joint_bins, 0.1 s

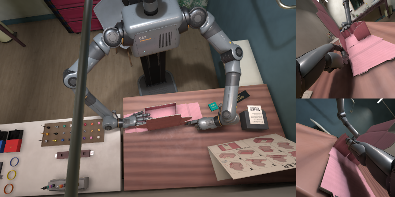R joints 48 72 -106 88 19 55 23, 441 -200 794, 12 58 -81, 6 80 59, 28, tips 58 103 74, 33 144 95, 6 152 102, -22 144 97. L joints 37 46 -43 75 116 -68 -80, 548 148 807, -7 -32 -95, 0 95 -32, 0, tips 35 -77 94, 30 -110 120, 6 -40 65, -13 -37 59. Torso joints 673. Base. Camera 692 -101 1858, -35 -2 -94, 22 97 -10

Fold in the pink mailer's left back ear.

128 129 128 129 128 128 128 33 128 128 128 128 128 128 128 128 128 128 128 128 122 135 126 142 132 138 128 0 128 128 128 128 128 128 128 128 128 128 128 128 127 128 128 128
